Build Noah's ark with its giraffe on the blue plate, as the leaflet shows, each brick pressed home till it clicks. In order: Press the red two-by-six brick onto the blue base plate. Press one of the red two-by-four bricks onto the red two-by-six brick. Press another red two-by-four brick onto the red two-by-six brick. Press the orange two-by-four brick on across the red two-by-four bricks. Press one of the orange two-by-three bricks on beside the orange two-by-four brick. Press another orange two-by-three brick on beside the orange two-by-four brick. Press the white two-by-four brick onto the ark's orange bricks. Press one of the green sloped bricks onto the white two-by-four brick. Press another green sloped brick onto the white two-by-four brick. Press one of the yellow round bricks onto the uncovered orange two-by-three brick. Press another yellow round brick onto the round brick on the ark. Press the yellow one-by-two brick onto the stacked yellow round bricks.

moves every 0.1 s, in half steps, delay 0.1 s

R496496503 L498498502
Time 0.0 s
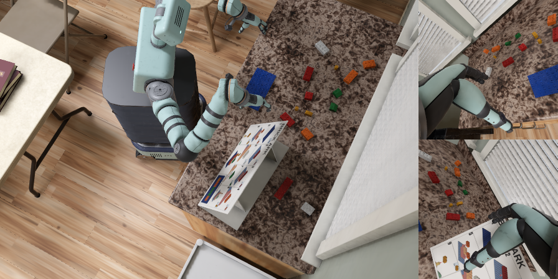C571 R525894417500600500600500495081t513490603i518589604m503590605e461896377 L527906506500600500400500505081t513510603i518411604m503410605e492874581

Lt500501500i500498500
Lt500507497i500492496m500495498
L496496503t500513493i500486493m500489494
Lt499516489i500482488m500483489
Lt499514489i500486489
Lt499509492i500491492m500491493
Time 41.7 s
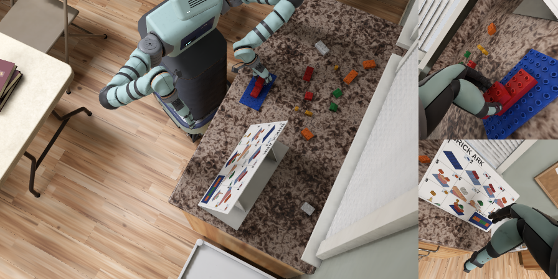C571 R460894409500600500562500422081t513490603i518589604m503590605e387896432 L537954474502600502412501548026t512481604i517442605m504442605e567887535

L501498503
L501498503499500502500
L502498504498498503500
L501500505498498503500t502480495m500507498
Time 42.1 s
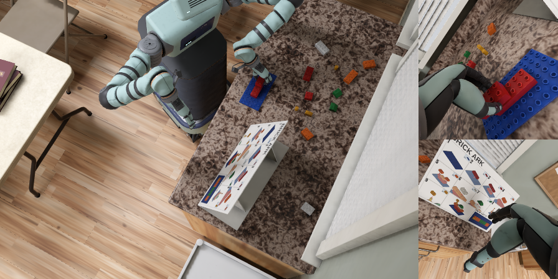C571 R460894409500600500562500422081t513490603i518589604m503590605e387896432 L538954474501600501412500548026t512481604i517442605m504442605e567887535

L501502505
L501504503
L501506503
L501506503
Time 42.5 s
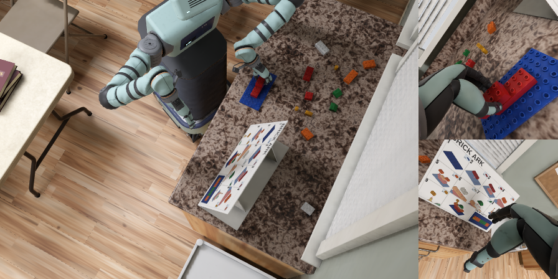C571 R460894409500600500562500422081t513490603i518589604m503590605e387896432 L538955475500600501412500547026t513481604i517442605m504442605e568888535

L501506503
hold
hold
L501510503t504472489i499517494m500510496
L501514503t504468487i499520493m500512496
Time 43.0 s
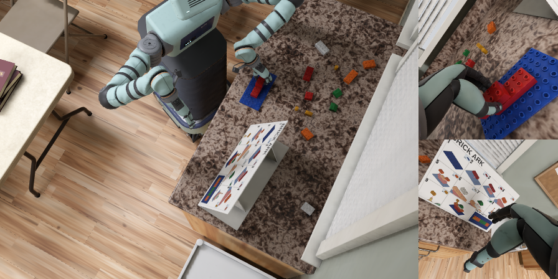C571 R460894409500600500562500422081t513490603i518589604m503590605e387896432 L538955475500600500412500547026t513481604i517442605m504442605e568889535

L501516503t504467487
L501518503
L501518503i501520493
L501522503499498502500
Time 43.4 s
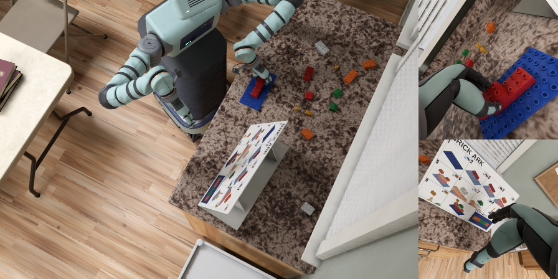C571 R460894410500600500562500422081t513490603i518589604m503590605e387896432 L538956475500600500412500547025t512480604i516442605m503442605e568889535

hold
L501522503502500501500
hold
hold
L501510503t503475491i499515495m500509497
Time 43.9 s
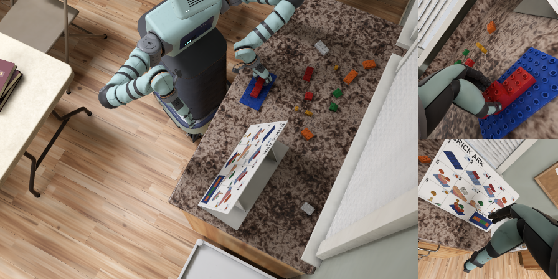C571 R460894410500600500562500422081t513490603i518589604m503590605e388896432 L538957475500600499412501547025t512480604i518443605m503442604e568890535

L501500503t501491498i500505499m500503499
L501498503t500501500i500499500m500499500
hold
L498498503t500501500i500498500m500498500
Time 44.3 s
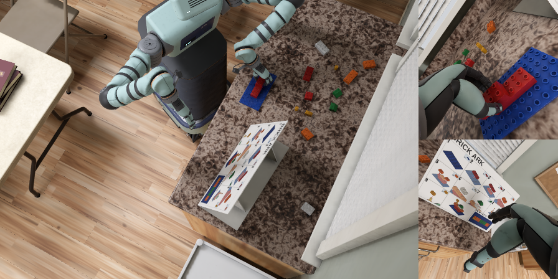C571 R460894409500600500562500422081t513490603i518589604m503590605e388896432 L538956474500600500412500547029t512483604i518442605m503441604e568889535

L498492503t500501500i500498500m500497500
L500474504t500506500i500494500m500494500
L504456505t500508500i500491501m500492501
L527446509500498500500t500506500
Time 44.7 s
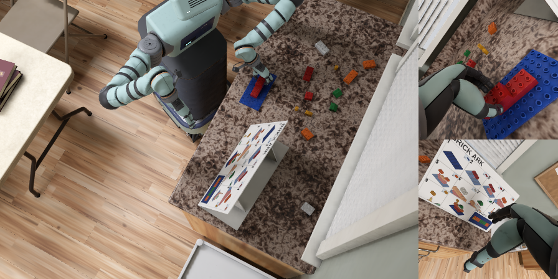C571 R460894409500600500562500422081t513490603i518589604m503590605e387896432 L538953475500600500412500547037t512486604i518437605m503436605e568887536

L554446515500496500500i500497500
L580468522500496500500
L599496526500496500500t501500500
L605512527500496500500i500499500
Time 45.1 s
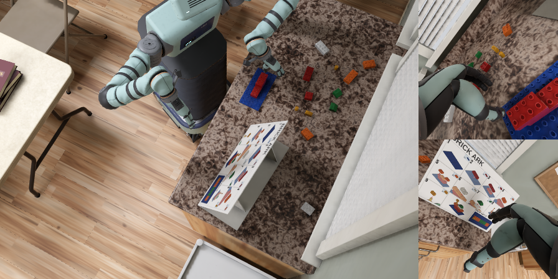C571 R460894409500600500562500422081t513490603i518589604m503590605e387896432 L551944478499600500411499545046t512490604i518432605m503432605e572886547

L603520526500496500500
L601524525501494498500
L599524526499494497500
L592522524499496497500
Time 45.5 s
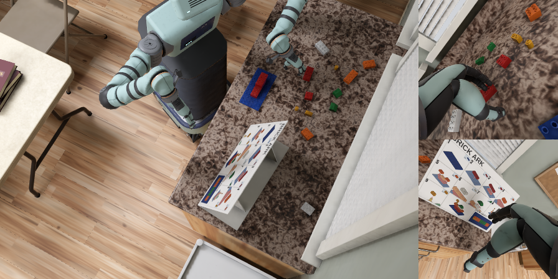C571 R460894409500600500562500422081t513490603i518589604m503590605e387896432 L575950483499600501409499541046t513490604i518431605m503432605e579894562

L582520523499496497500
L560514517500496500500
L538508511500496500500
L518502506
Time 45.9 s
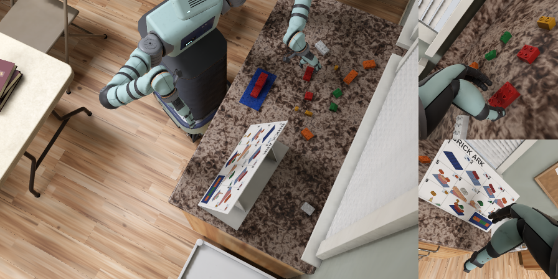C571 R460894410500600500562500422081t513490603i518589604m503590605e387896432 L591954487499600501408499539046t513490604i518431605m503432605e581900570

L503498502
hold
hold
L499498502
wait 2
L497498501
hold
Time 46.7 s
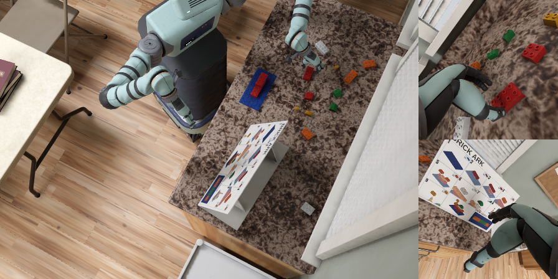C571 R460894409500600500562500422081t513490603i518589604m503590605e387896432 L593954487500600500408500538046t513490604i518431605m503432605e581900571

hold
hold
L500512504t500494500i499505500m500505500
L499524506498500499500
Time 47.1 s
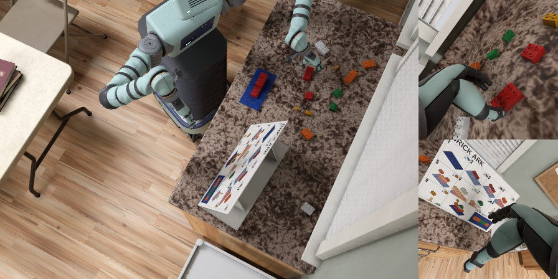C571 R460894409500600500562500422081t513490603i518589604m503590605e387896432 L592955487500600500408500538046t513490604i518431605m503432605e581900570

L499528506i500505500m500505500
L498528503t500496500i500505500m500505500
L499518502t500496500i500505500m500506500
L499508502i500505500m500506500
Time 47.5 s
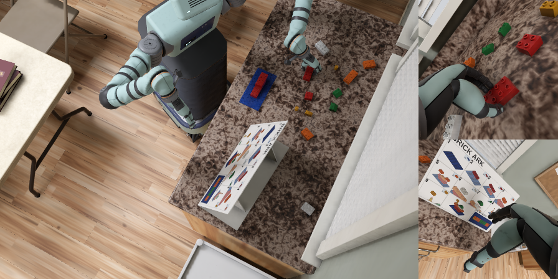C571 R460894409500600500562500422081t513490603i518589604m503590605e387896432 L592961488500600500408500538033t513484604i518438605m503439606e582903570

Lt500496500i500505500m500506500
Lt500501500i500503500m500500499
Lt500493499i500504499m500502499
Lt501484497i500508498m500505498
L499488502t501478494i500511497m500507498
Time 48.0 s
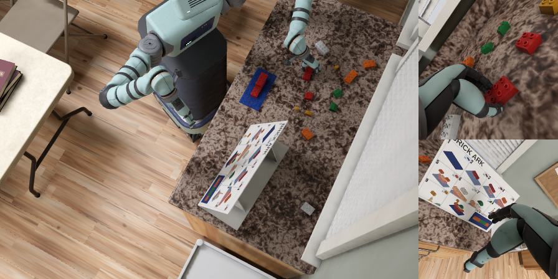C571 R460894409500600500562500422081t513490603i518589604m503590605e387896432 L592962488500600500408500538029t513483605i518442605m503442605e582903570

L499476502
L499464502t502479494i499513496m501509497
L499458502
L499468502
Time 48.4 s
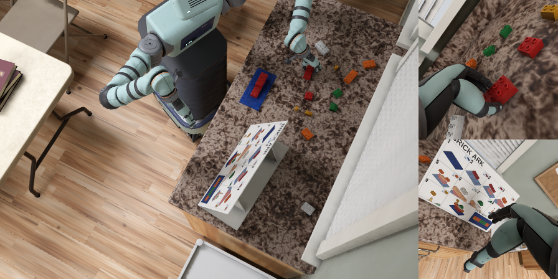C571 R460894409500600500562500422081t513490603i518589604m503590605e387896432 L592958488500600500408500538026t513481604i518442605m503442605e582902571

L499482502
L499490502
hold
hold
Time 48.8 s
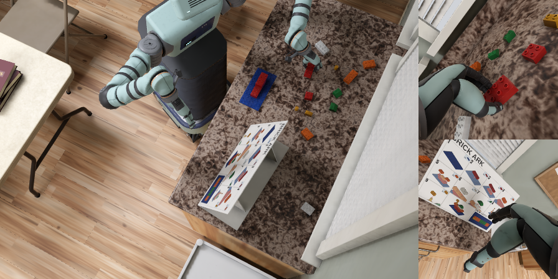C571 R460894409500600500562500422081t513490603i518589604m503590605e387896432 L592953488500600500408500538026t513481604i517443605m504442605e581900571

hold
L478494494
L453492481500502500500
L429488470500504500500
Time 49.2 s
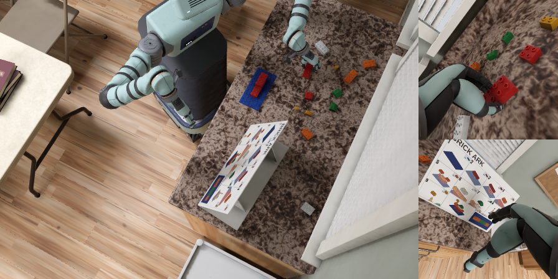C571 R460894410500600500562500422081t513490603i518589604m503590605e387896432 L589953487500600500408500538026t513481604i517443605m504442605e581900570

L409484462500506500500
L401480460500506500500
L399480459499506502500
L399482459499506502500
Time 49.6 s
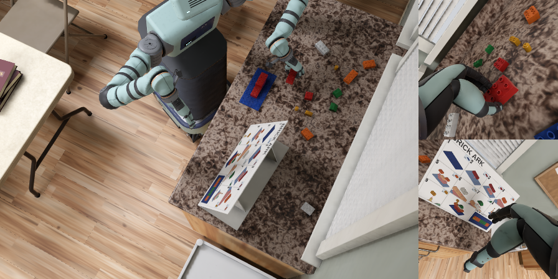C571 R460894409500600500562500422081t513490603i518589604m503590605e387896432 L569950478501600500409501542026t513481604i517443605m504442605e579896558

L399484459502506501500
L399484459502504501500
L399486459499504502500
L404492462499506502500
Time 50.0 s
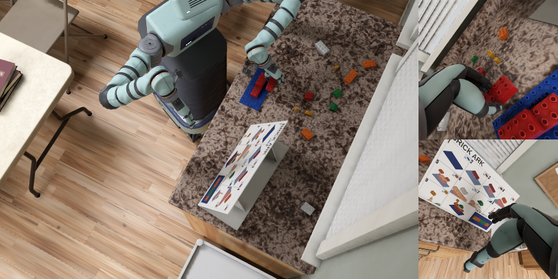C571 R460894409500600500562500422081t513490603i518589604m503590605e387896432 L547947468500600501411500545026t513481604i517443605m504442605e571889540

L416502469499506502500
L445514484
L476524497499502502500
L496528507
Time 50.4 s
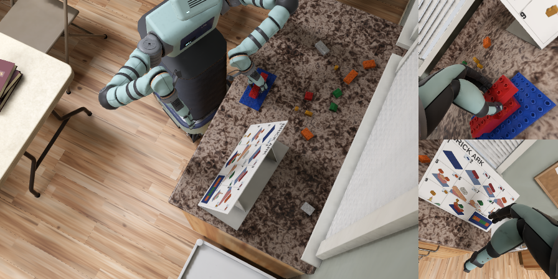C571 R460894409500600500562500422081t513490603i518589604m503590605e387896432 L531949462500600500412500548026t513481604i517443605m504442605e561886527

L505524512
L505512512
hold
hold
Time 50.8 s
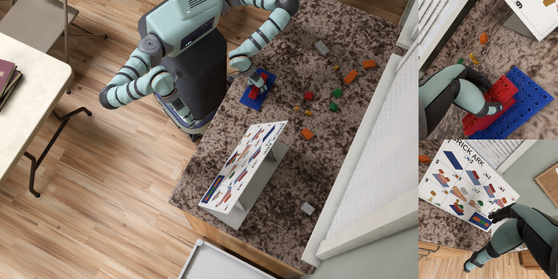C571 R460894409500600500562500422081t513490603i518589604m503590605e387896432 L532954463499600500413499549026t513481604i517443605m504442605e562889526

hold
hold
hold
L502496504
hold
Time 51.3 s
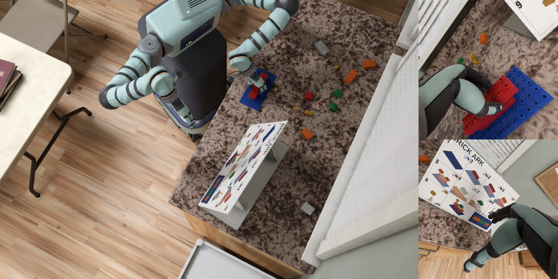C571 R460894409500600500562500422081t513490603i518589604m503590605e387896432 L531954463499600500413499549026t513481604i517443605m504442605e562889526

hold
L501498505499502497500t501479494m500508498
L505500508
L503502506
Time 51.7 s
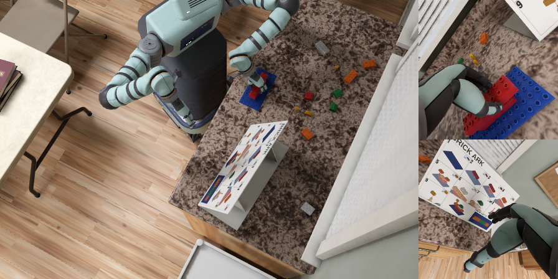C571 R460894409500600500562500422081t513490603i518589604m503590605e387896432 L532954464500600500413500549026t513481604i517443605m504442605e562888526

L502504504
L501506503
L499506502
hold
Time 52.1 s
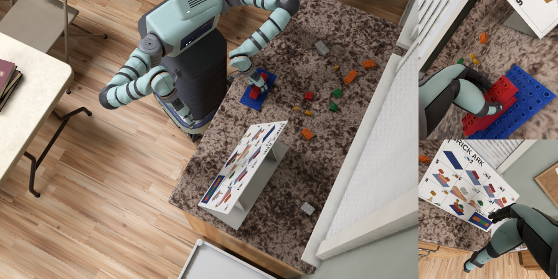C571 R460894409500600500562500422081t513490603i518589604m503590605e387896432 L532955464501600500413500549026t513481604i517443605m503442606e563889526

L500504504
hold
hold
L500508504t501476492i500515495m500509497
L500512504t503467487i500521493m500512496
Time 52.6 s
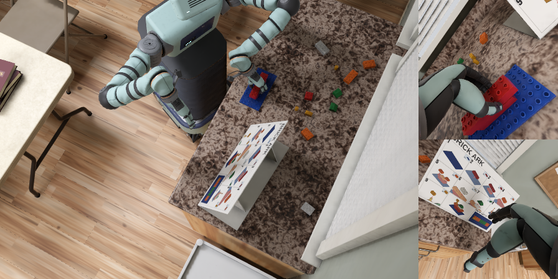C571 R460894409500600500562500422081t513490603i518589604m503590605e387896432 L532955464501600500413501549026t513481604i517443605m503442606e563889526

L501514503t503466486i500521492m500513495
L501518503i499522492
L499518502
L501520503
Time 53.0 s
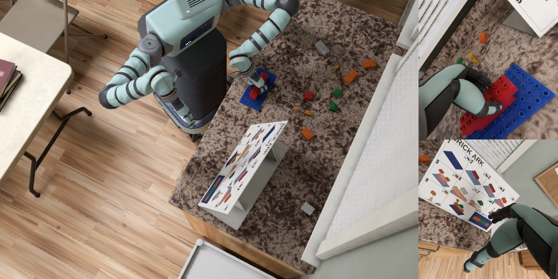C571 R460894410500600500562500422081t513490603i518589604m503590605e387896432 L532956464501600500413501549025t513481604i519443605m503443605e563890526

L501520503
hold
hold
L501510503t501482495i499511497m501507498
L500500504t500499500i500500501m500500501
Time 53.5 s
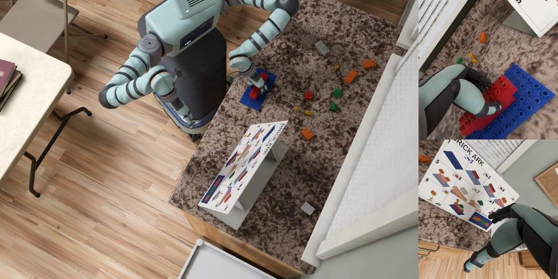C571 R460894410500600500562500422081t513490603i518589604m503590605e387896432 L532956464501600499413501549025t513480604i518443605m502443605e563890525

L500498504t500501500i500499500m500499500
Lt500501500i500499500m500499500
L500498504t500501499i500498499m500498499
L498492503t500502500i500497500m500497500
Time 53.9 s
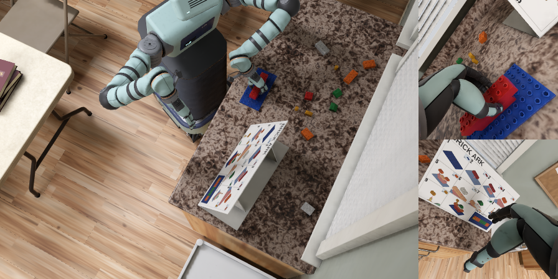C571 R460894409500600500562500422081t513490603i518589604m503590605e387896432 L532956464500600500413500549030t513483604i518441605m503441605e563890526

L498476503t500507500i500491500m500492500
L504458505t500507500i500491500m500492500
L528456507500502500500t500505500i500494500m501494500
L557464510500504500500t500502500e538512546
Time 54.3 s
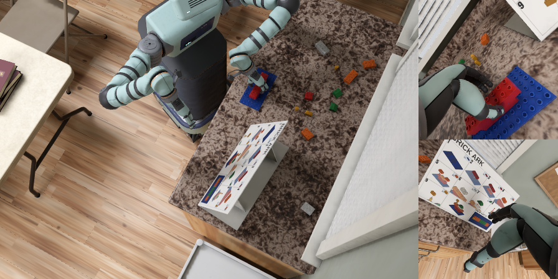C571 R460894409500600500562500422081t513490603i518589604m503590605e387896432 L533951464500600500413500549042t513489604i518433605m503434605e562887528

L584474515500506500500
L604484520500506500500
L609490520500506500500
L609494520499506497500
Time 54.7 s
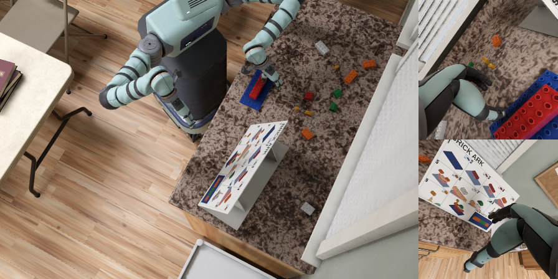C571 R460894409500600500562500422081t513490603i518589604m503590605e387896432 L550946467500600500415500553047t513491604i518431605m503432605e572891541

L607496519499506497500
L608498517500506500500
L608502517500506500500
L607504519500506500500
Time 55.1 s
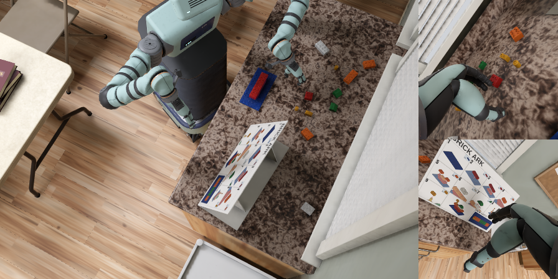C571 R460894409500600500562500422081t513490603i518589604m503590605e387896432 L574945470500600500418500557047t513491604i518431605m503432605e579898555

L607506519500508500500
L607506519498508499500
L607508519499506497500
L607510519499506497500
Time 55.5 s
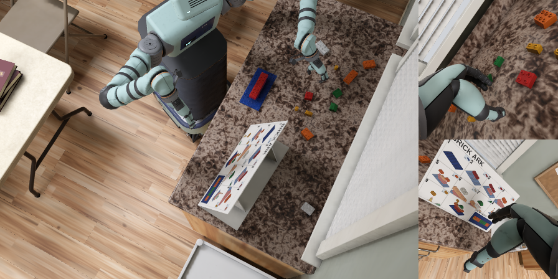C571 R460894409500600500562500422081t513490603i518589604m503590605e387896432 L599947474499600500421499561047t513491604i518431605m503432605e582904564

L605514518500506500500
L604516517500506500500
L596518515499508497500
L585518513499508497500
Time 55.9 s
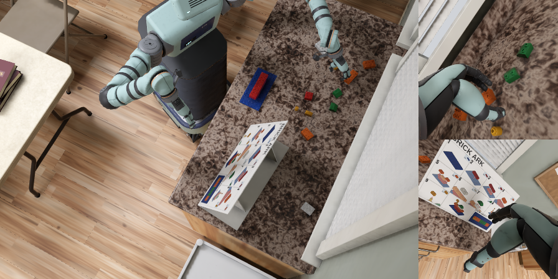C571 R460894409500600500562500422081t513490603i518589604m503590605e387896432 L623950478499600501424499565047t513491604i518431605m503432605e583909565

L561514511
L538510506498504499500
L517504503
hold
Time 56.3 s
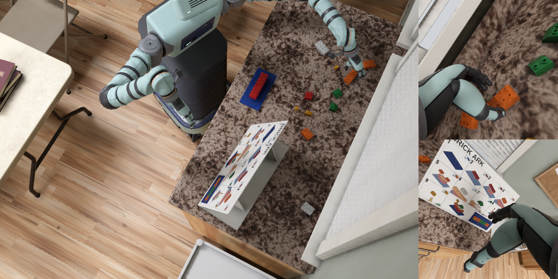C571 R460894409500600500562500422081t513490603i518589604m503590605e387896432 L638954481500600500427500568047t513491604i518431605m503432605e584914561

hold
hold
hold
L496496500
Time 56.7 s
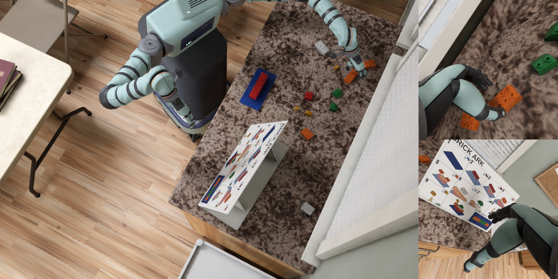C571 R460894410500600500562500422081t513490603i518589604m503590605e387896432 L639954481500600500427500569047t513491604i518431605m503432605e584914561

L494496499
hold
hold
L497510501t500497500i500502500m500502500
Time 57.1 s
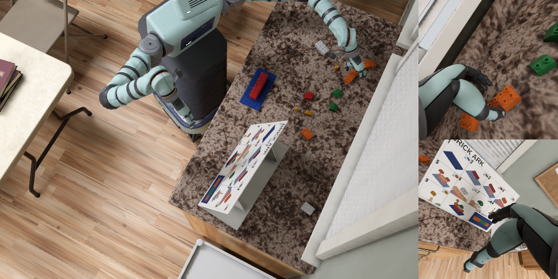C571 R460894409500600500562500422081t513490603i518589604m503590605e387896432 L638954480500600500427500569047t513491604i518431605m503432605e584914561

L497524501t500494500i500505500m500505500
L498530503e501508494
L498528503t500495500i500505500m500505500
L497518501t500496500i500505500m500505500
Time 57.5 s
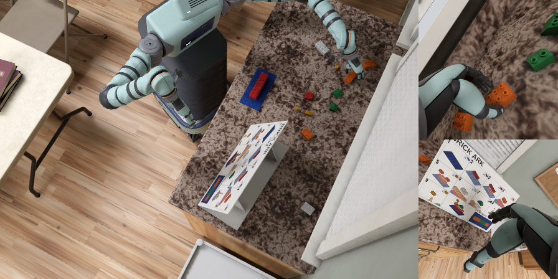C571 R460894409500600500562500422081t513490603i518589604m503590605e387896432 L638959480500600500427500569038t513486604i518435605m504436605e584915561

L497508501i500505500m500505500
Lt500497500i500505500m500505500
Lt500497500i500505500m500505500
L498498503t500501500i500501500m500501500
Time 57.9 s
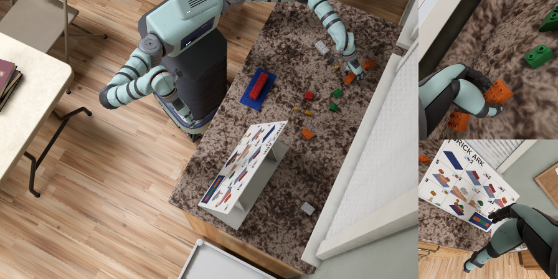C571 R460894409500600500562500422081t513490603i518589604m503590605e387896432 L638962480500600500427500569029t513483604i518441605m504441605e584916561

L498496503t500492499i499504499m500502499
L499488502t501484496i499508497m500504498
L499476502t502479495i499512497m500506498
L497464501i500512497m500506498
L496458502t501480495i500513497m500508498
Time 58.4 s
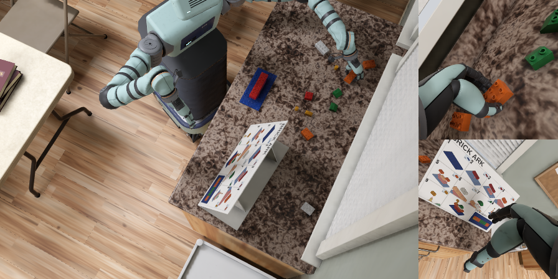C571 R460894409500600500562500422081t513490603i518589604m503590605e387896432 L638960480500600500427500569027t513481604i517442605m503442605e584915561

L496468502
L497480501
L499490502
hold
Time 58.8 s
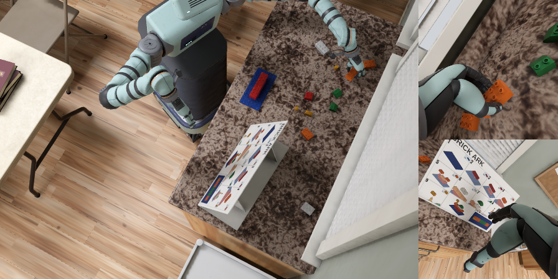C571 R460894410500600500562500422081t513490603i518589604m503590605e387896432 L638954480500600500427500569026t513481604i518443605m503442605e584913560

hold
hold
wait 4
L478496501500498500500
L454494499500496500500
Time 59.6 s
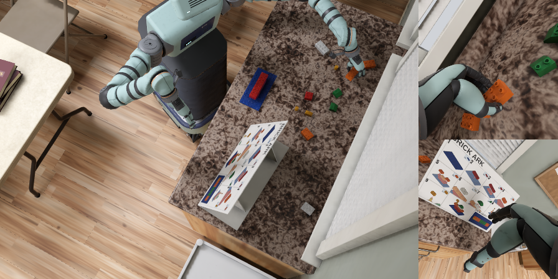C571 R460894409500600500562500422081t513490603i518589604m503590605e387896432 L638954480500600500427500569026t513481604i518443605m503443605e584913560

L429488495500494500500
L408486490500494500500
L401486490500494500500
L399486489502494501500
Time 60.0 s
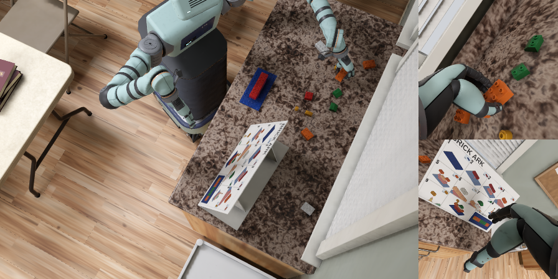C571 R460894410500600500562500422081t513490603i518589604m503590605e387896432 L624952479500600500425500566026t513481604i518443605m503443605e583910566

L396486487502494501500
L397486490502494501500e496476486
L397484490501494503500e491474481
L397484490499492502500
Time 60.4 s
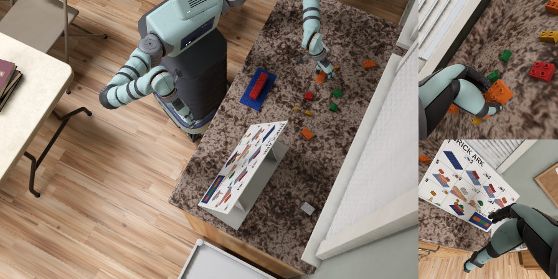C571 R460894409500600500562500422081t513490603i518589604m503590605e387896432 L601950476501600500422500562026t513481604i518443605m503443605e582905566

L395484489500492500500
L398484488502494501500
L398486488501494503500
L397486490501494503500
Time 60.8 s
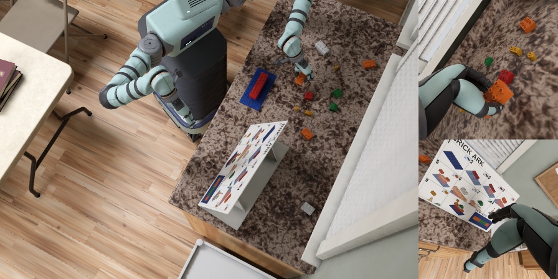C571 R460894409500600500562500422081t513490603i518589604m503590605e387896432 L579947473501600500418500557026t513481604i518443605m503443605e581900559

L397486490500494500500
L397488490500494500500
L398490488502494501500
L401494490502494501500
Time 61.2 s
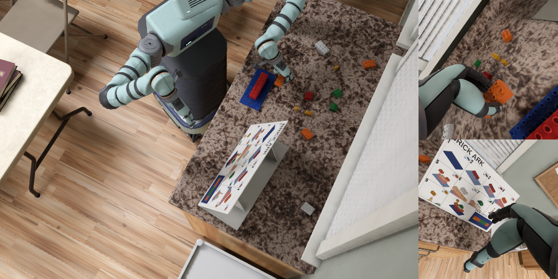C571 R460894409500600500562500422081t513490603i518589604m503590605e387896432 L556945471501600500415500553026t513481604i518443605m503443605e575893547

L414502493499494502500
L429508495499494502500
L459514499
L486520501
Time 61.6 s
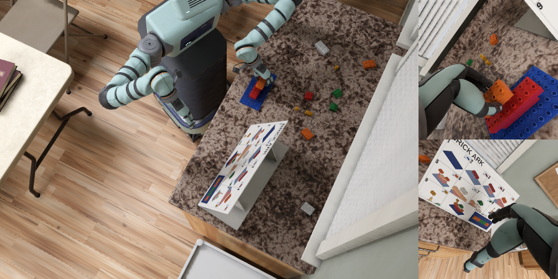C571 R460894409500600500562500422081t513490603i518589604m503590605e387896432 L536946468501600501413500549026t513481604i518443605m503443605e566885534

L498512503
L501502503
hold
hold
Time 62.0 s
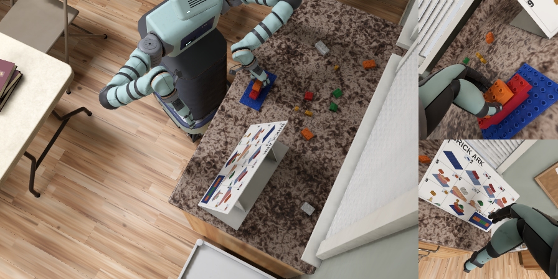C571 R460894409500600500562500422081t513490603i518589604m503590605e387896432 L535949468500600501413500549026t513481604i518443605m503443605e565886531

hold
hold
L502498504
L505498503
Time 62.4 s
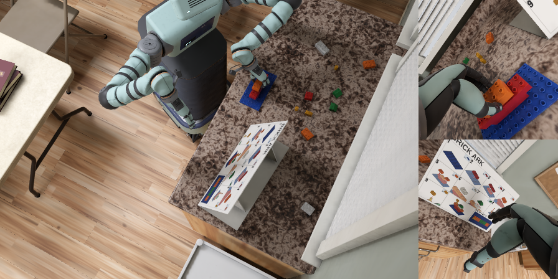C571 R460894409500600500562500422081t513490603i518589604m503590605e387896432 L534949468500600501413500549026t513481604i518443605m503443605e565886531

hold
hold
hold
L499498506
L498500508501500498500
